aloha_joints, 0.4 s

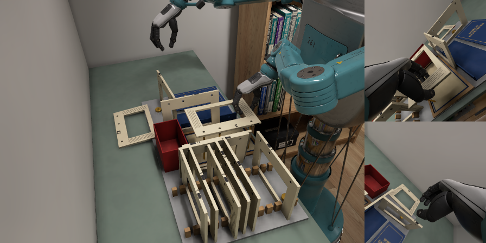R joints 75 44 -52 97 55 -87 37, 569 -245 312, 0 0 -100, 100 7 0, 20, tips 15 29 124, 24 64 125, 6 64 125. L joints 81 7 -105 120 36 -103 113, 356 -13 138, 6 7 -100, -100 1 -6, 29, tips 15 -25 124, 24 -68 125, 6 -69 125. Torso joints 398. Base. Camera 756 698 748, -18 -75 -64, -96 28 -5
[1.413, 0.117, -1.834, 2.090, 0.620, -1.796, 1.967, 0.30, 0.015, -0.025, 0.124, 0.024, -0.068, 0.125, 0.006, -0.069, 0.125, 1.315, 0.763, -0.914, 1.700, 0.954, -1.515, 0.654, 0.21, 0.015, 0.029, 0.124, 0.024, 0.064, 0.125, 0.006, 0.064, 0.125, 0.398, 0.000, 0.000, 0.000]

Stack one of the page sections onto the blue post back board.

[1.401, 0.115, -1.849, 2.079, 0.601, -1.788, 1.969, 0.14, 0.017, -0.042, 0.120, 0.022, -0.059, 0.124, 0.006, -0.061, 0.123, 1.315, 0.763, -0.914, 1.701, 0.954, -1.515, 0.654, 0.21, 0.015, 0.029, 0.124, 0.024, 0.065, 0.125, 0.006, 0.064, 0.125, 0.398, 0.000, 0.000, 0.000]
